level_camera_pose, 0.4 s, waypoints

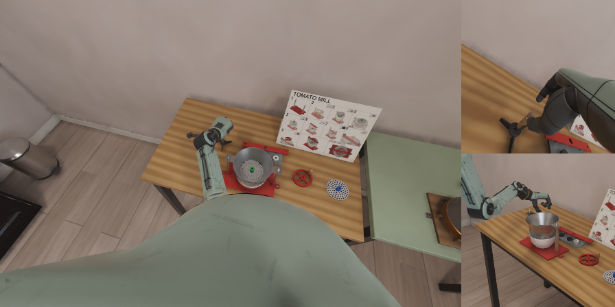R -39 822 635, 14 94 31, 40 -34 85, 25, tips 20 25 149, 20 86 150, 8 52 89, -14 49 79. Camera 941, 0 85 52, 100 0 0
R490706409514594531540466585025t500500500i500500500m500500500r500500500

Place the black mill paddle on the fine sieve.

R490708409514594531540466585019t500505500i500497500m500500501
